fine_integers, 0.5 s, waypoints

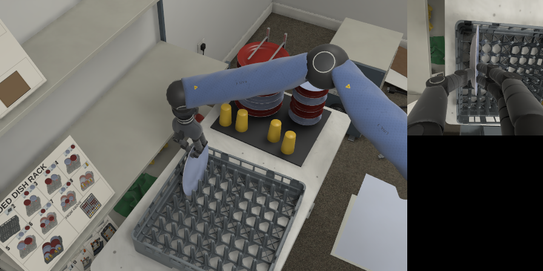R 960 -88 986, 0 -10 -99, -93 -36 4, 3, tips 0 -14 176, 15 12 178, -15 12 179. Base. Camera 168 545 2219, 50 -43 -75, -67 -74 -1
95987,-8848,98643,25234,-17238,864,305,0,-1357,17552,1517,1167,17829,-1517,1229,17855,0,0,0

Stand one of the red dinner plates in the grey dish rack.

94445,-10694,103423,22885,-20043,-610,3198,0,-2756,17643,1517,2685,17838,-1517,2644,17853,-6,1,0
